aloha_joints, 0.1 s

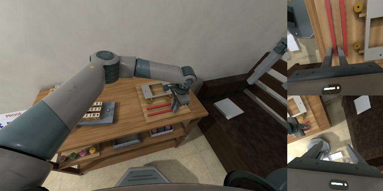R joints 123 82 -89 122 -68 115 -118, 388 -473 325, 0 0 -100, -30 -96 0, 102. L joints 87 -13 -102 81 88 -78 14, 494 -219 22, 0 0 -100, 98 18 0, 22. Torso joints 667. Base. Camera 132 -9 589, 65 -4 -76, -6 -100 0
[1.512, -0.223, -1.780, 1.405, 1.541, -1.369, 0.253, 0.17, 2.141, 1.429, -1.561, 2.121, -1.184, 2.004, -2.064, 0.79, 0.667, 0.000, 0.000, 0.000]

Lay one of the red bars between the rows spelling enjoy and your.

[1.510, -0.218, -1.779, 1.410, 1.539, -1.364, 0.252, 0.06, 2.141, 1.429, -1.561, 2.121, -1.184, 2.004, -2.064, 0.79, 0.667, 0.000, 0.000, 0.000]
